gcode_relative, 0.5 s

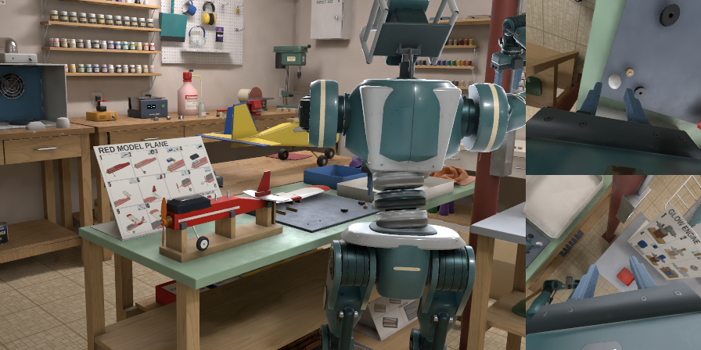R 484 -413 460, 34 -8 -94, 25 -95 17, 56. L 535 -9 67, 1 0 -100, 56 83 0, 40. Base. Camera -1462 256 517, 98 7 -19, 8 -100 2

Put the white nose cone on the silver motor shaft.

T2 G91 G1 X0.5 Y3.3 Z-35.4 A0.5 B0.5 C-0.5 S40.4
